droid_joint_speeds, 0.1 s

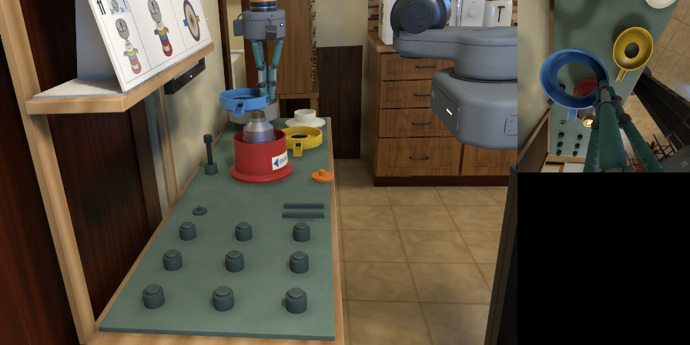R joints 42 -23 25 107 -15 55 -3, 515 -221 169, 2 -1 -100, -50 -86 0, 10. Torso joints 831. Camera 374 932 434, 14 -92 -38, -99 -12 -6

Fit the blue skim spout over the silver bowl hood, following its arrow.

[-0.23, -0.19, -0.62, 0.47, -0.06, 0.18, 0.37, 1.00, 0.000]
